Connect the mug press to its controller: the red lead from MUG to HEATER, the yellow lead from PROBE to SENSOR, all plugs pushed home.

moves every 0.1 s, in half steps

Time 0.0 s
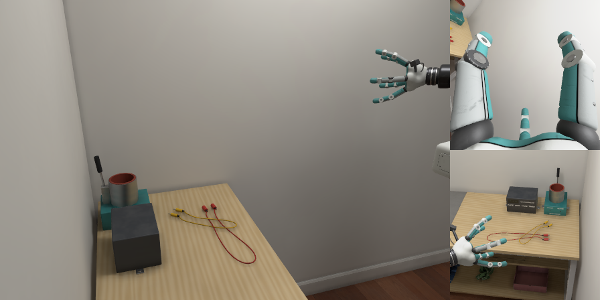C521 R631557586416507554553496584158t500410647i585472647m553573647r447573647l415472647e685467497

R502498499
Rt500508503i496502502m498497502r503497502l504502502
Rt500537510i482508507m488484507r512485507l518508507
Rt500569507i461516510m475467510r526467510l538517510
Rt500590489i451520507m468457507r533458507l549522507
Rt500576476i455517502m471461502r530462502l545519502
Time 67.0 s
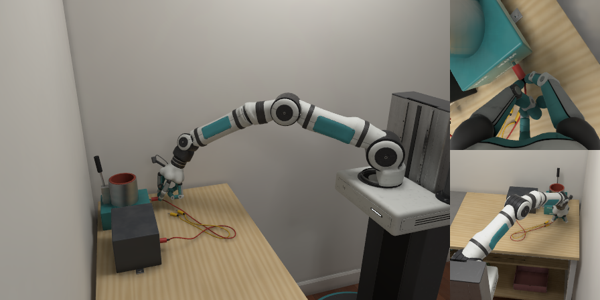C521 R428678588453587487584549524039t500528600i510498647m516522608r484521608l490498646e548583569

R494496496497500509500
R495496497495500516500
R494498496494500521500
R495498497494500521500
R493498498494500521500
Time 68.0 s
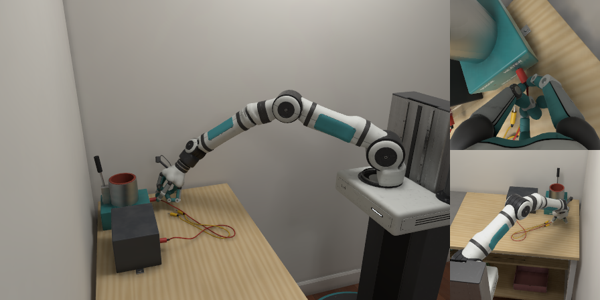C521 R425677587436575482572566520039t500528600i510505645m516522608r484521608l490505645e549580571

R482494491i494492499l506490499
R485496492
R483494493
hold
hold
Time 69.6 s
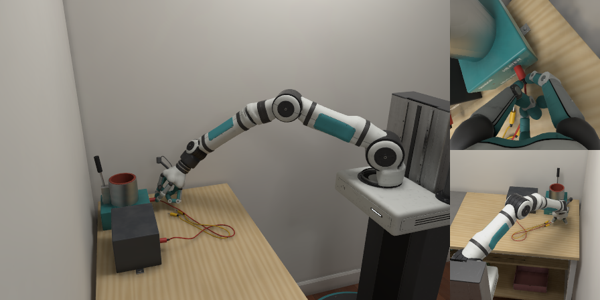C521 R426678587436575482572567520039t500528600i511499646m516522608r484521608l489498646e550579571

Ri505498501l493497500
Ri501498500l498498500
Ri499499499l501499500
Ri499499499
Rl502500500
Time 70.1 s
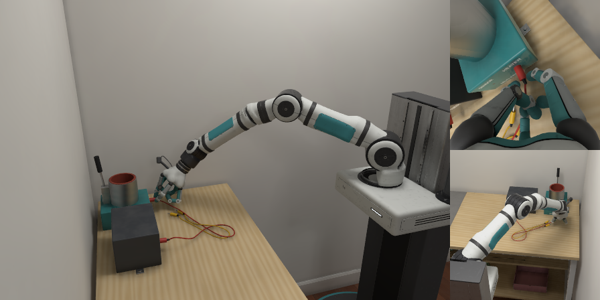C521 R426678587436575482572567520039t500528600i516496646m516522608r484521608l484496646e550579571

hold
hold
R511500501503500495500
R520504504507500489500
R530508507510500486500
R537512511513500483500
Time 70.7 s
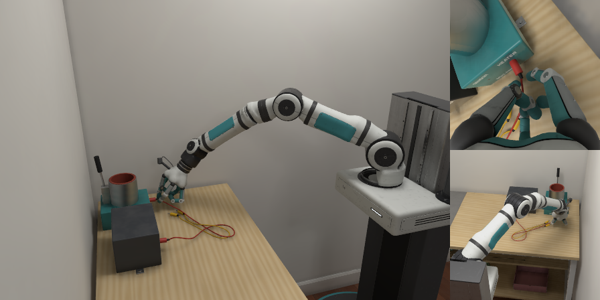C521 R430680588441579485576561523039t500528600i516496646m516522608r484521608l484495647e550578571

R542514513513500483500
R546516517513500483500
R548516518511500484500
R550514517510500486500
R554510518506500492500
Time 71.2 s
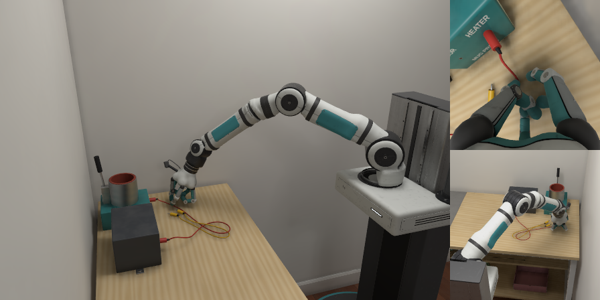C521 R442685593454589494584546529039t500528600i516496646m516522608r484521608l484494647e552573570

R556504515
R558500515
R557498513
R554498510
R549498507
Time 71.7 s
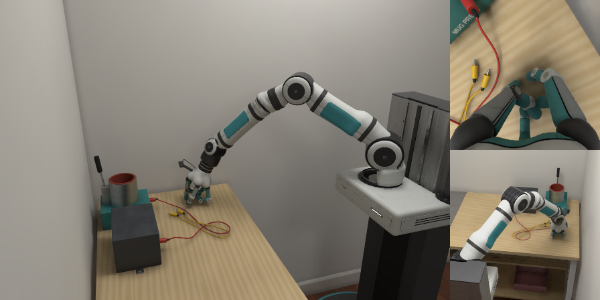C521 R457686596455589495584545529039t500528600i516496646m516522608r484521608l484495647e558564572

R539496504
R525492500
R515482493
R509468489
R503460482
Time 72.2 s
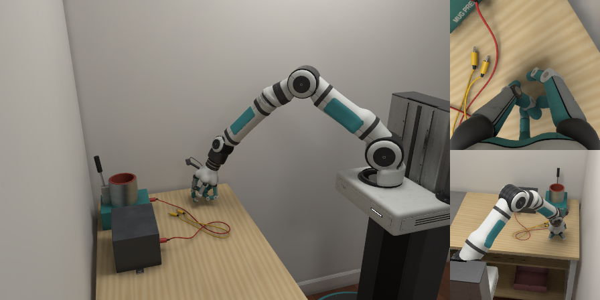C521 R463682596455589495585545529039t500528600i516496646m516522608r484521608l484495647e563558571

R498458482
R498472488
hold
R502498499
hold
R503498497
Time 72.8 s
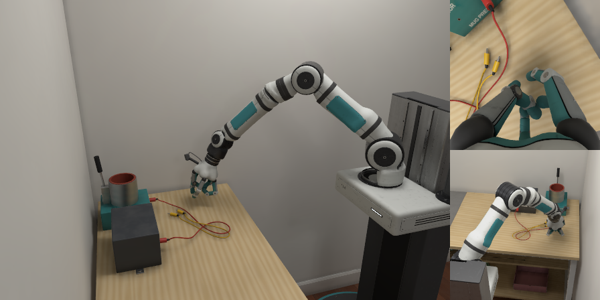C521 R463677593455589495585544529039t500528600i516496646m516522608r484521608l484495647e564555569

R501496489497502505500
R500494481492506509500
R500494475490508514500
R499494473490512516500
R499494473492516515500
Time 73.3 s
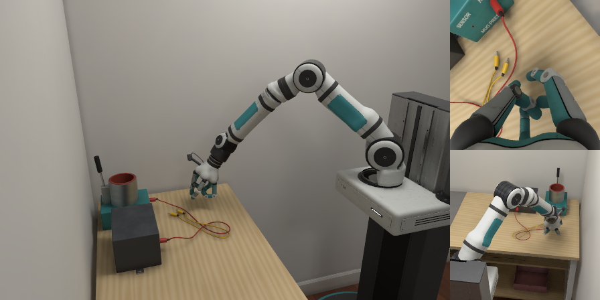C521 R462676588447584493582554521039t500528600i516496646m516522608r484521608l484495647e566553568

R499492471494516515500
R499492473497518511500
R500494475501520508500
R499494471502522506500
R496492463501528502500
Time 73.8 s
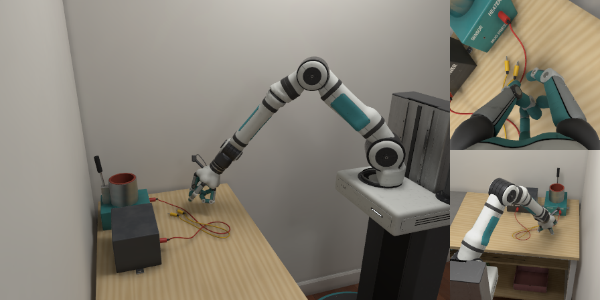C521 R461674581438579502579562506039t500528600i516496646m516522608r484521608l484495647e567550562

R492490444499542498500
R489490430498550494500
R491492440497540492500
R493498460495526491500
R491504478491516490500
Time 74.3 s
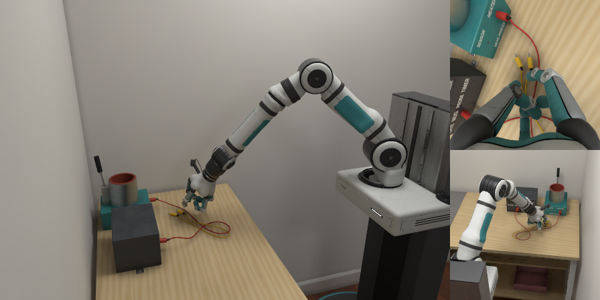C521 R458673567447582521579557476039t500528600i516495646m516522608r484521608l484495647e565550549

R490512482491512490500
R489518491494508494500
R487522500495504497500
R491512505
hold
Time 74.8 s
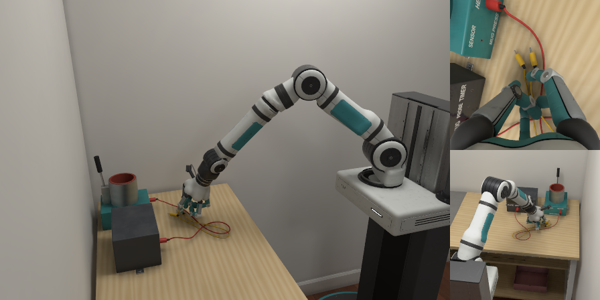C521 R455678565453586519580551468039t500528600i516495646m516522608r484521608l484495647e560555549

hold
R503498501
hold
hold
hold
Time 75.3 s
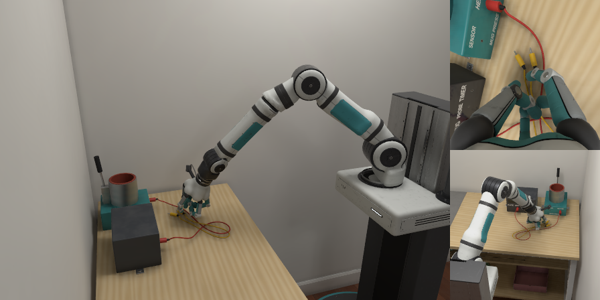C521 R455678565452586519580551468039t500528600i516495646m516522608r484521608l484495647e560555549

R494506502502500499500
R485514505506500498500
R476524510509500497500
R472528511513500496500
R479526507
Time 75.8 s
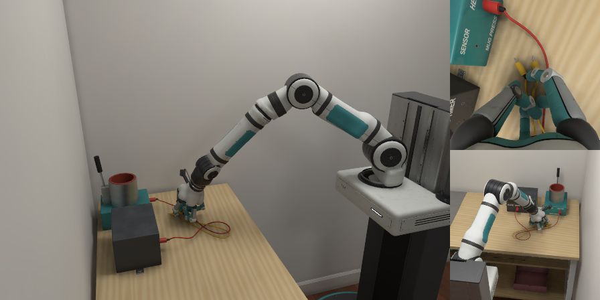C521 R450684567455586525581551472039t500528600i516495646m516522608r484521608l484495647e555562548

R491516503504500499500
R499510503
R500506500
R502504499
R502502499
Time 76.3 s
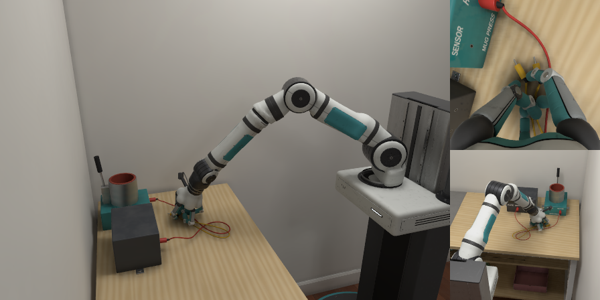C521 R449686567455586526581551472039t500528600i516495646m516522608r484521608l484495647e553565548

hold
Rl500501500
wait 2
R501498504491500503500l500502501
R503496508484502508500
R503496508489502506500l499503501
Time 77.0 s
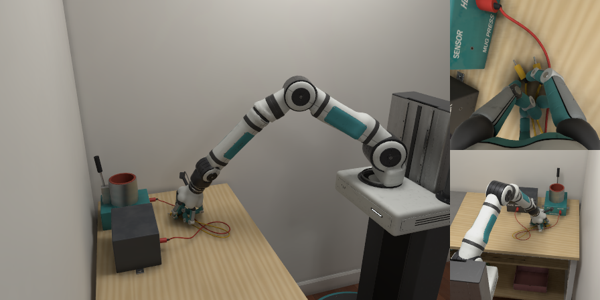C521 R449686568453586520579551468039t500528600i515495646m516522608r484521608l485496647e554564550

R501496504496500501500l499501500
Ri500500501l500499499
Rl500498499
hold
hold
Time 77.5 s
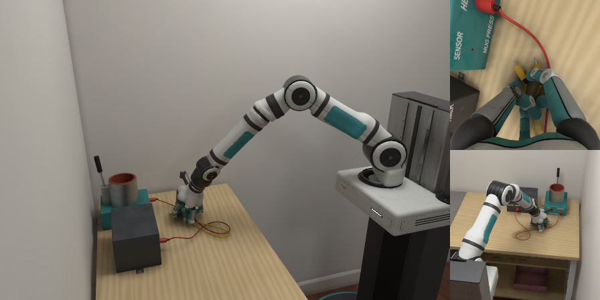C521 R449686568453586520579551468039t500528600i516495647m516522608r484521608l485495646e554564551

Rl502500500
Ri492502499l508502499
hold
Ri492503498l508503499
Ri494502498
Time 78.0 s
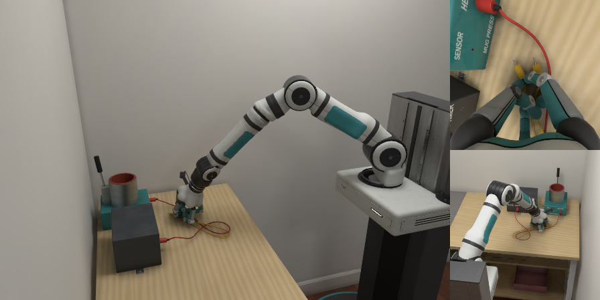C521 R449686568453586520579551468039t500528600i509498647m516522608r484521608l491497647e554564551

Ri493502497l506502498
Ri490502496l509503496
Ri488502494l511503494
Ri486503492l514504492
Ri485502490l515503491
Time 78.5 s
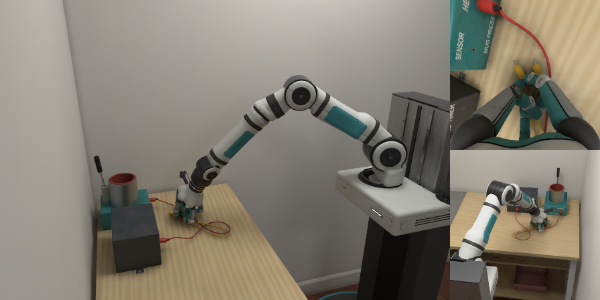C521 R449685568452586520579551468039t500528600i508498647m516522608r484521608l491498647e554563551

Ri485501491
hold
hold
R502498499
R502492499
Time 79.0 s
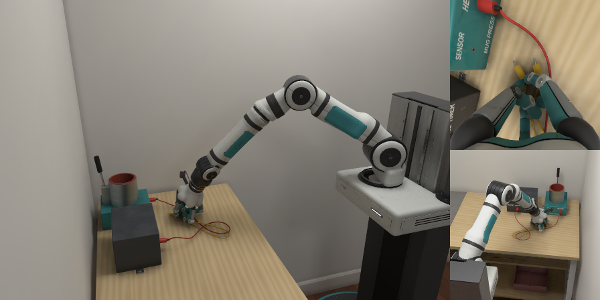C521 R449685568453586520579551468039t500528600i508498647m516522608r484521608l491498647e554563551

R503484501
R503476501
R502470499
R500466500
R500478500
